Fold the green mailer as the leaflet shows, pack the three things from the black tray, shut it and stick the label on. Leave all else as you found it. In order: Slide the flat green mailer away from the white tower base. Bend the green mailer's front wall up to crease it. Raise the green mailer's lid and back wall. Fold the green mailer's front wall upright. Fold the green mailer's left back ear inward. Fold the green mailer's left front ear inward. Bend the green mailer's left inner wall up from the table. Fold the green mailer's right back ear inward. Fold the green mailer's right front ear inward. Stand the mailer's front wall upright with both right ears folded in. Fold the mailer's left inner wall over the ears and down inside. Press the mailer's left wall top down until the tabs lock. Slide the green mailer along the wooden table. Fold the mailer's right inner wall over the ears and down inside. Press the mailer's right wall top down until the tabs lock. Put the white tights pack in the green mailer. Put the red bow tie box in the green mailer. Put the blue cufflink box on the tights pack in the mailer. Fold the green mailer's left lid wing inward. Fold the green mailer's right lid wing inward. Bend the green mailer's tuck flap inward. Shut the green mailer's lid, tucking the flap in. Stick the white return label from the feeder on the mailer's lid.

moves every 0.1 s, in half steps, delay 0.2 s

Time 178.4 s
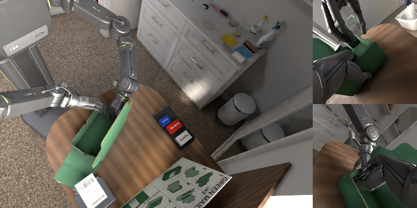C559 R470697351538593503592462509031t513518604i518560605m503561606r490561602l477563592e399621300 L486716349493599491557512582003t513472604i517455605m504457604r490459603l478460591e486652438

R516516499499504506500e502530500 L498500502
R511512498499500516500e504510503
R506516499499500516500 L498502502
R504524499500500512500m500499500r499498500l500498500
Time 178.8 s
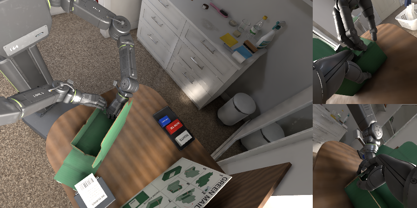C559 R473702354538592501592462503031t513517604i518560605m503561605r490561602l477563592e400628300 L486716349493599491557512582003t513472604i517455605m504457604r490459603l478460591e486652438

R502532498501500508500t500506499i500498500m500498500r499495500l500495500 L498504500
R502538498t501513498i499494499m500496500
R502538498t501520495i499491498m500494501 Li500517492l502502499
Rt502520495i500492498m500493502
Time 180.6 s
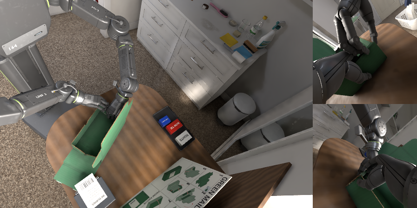C559 R473704354534594500594466503026t515522604i518557605m503563600r489555602l477557592e400631300 L486716349493599490556512582007t512474605i516453606m504455605r489458603l477459592e485652437

Rt499506499m501495505 Lt500506500i500491500m500492500r501489499l500489501
Lt500505501i501490500m500492501l499488501
Lt500501500i502491499m499493500r500493499l500491500
Li503494499r500495500l500495499
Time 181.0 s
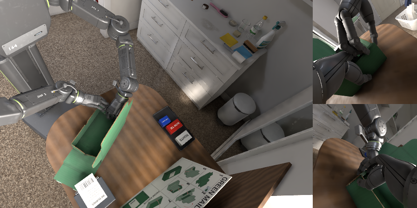C559 R473704354535594500594465504026t515522604i518557604m503563600r489555602l477557592e400631300 L486716349493599491556512582017t512478604i515447605m504450605r490451603l477452592e485652438

Li502497500l500495499
Lr500498500
R502532498 Lt500497500i500498500m500502500r500503500l500503500
R502524498 Lt500495500i500503500m500504500r500505500l500504500
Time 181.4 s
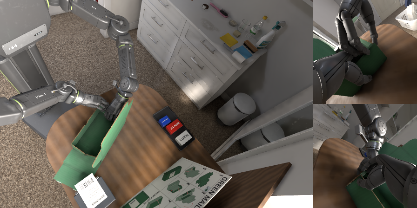C559 R473704354535594500594465503026t515522604i518557604m503563600r489555602l477557592e400631300 L486716349493599491556512582023t512478604i518440605m503445605r490444602l477444591e485652438

R500516500 Lm500504500r500505500l500504500
R500506500 Lt500496500m500504500r500505500l500504500
R498500500 Lt500501500i499503500m500504500r500505500l500504500
Li499503500m500504500r500505500l500504500
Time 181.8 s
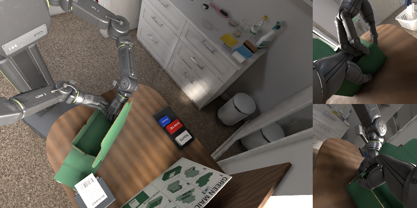C559 R473703354534594500594466503026t515522604i518557604m503563601r489555602l477557592e400630300 L486716349493599491556512582017t512474604i518442605m503448605r490449602l477447591e485652438

R498498500501498506500t499506499m500495502l500499500e506482503 Li500503501m500504500r500505500l500504500
R492472499501498506500t498502499i500502501m500498502r500502500l500502500e498460500 Li500503500m500504500r500505500l500504500
R483444493501498508500t498495500i500507501m500502501r500508500l500508500e487430494 Li500504500m500505500l500504500
R463434465498498520500t498490501i500510501m500506501r500510500l500511500e466406486 Li500505500m500505500l500503500
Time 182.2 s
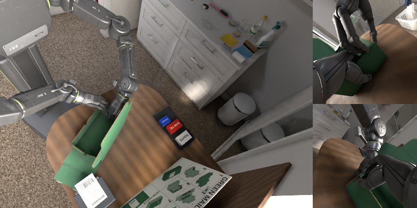C559 R473702354532595501595468503024t515522604i518556604m503561604r489555602l477557592e400627300 L486716349493599490556512582014t512475604i518445605m503453605r490455602l477452591e486652438

R443442433496496532500t499489501i500509501r500509500e439404475 L497498504m500501500
R427462406495494542500l500505500e418416467 L497498518500506500500i500505500m500499500
R419478394496490544500t500497500e407430465 L500500533500510500500i500505500
R418488390500482536500m500501500e398448466 L502500545500514500500i500505500
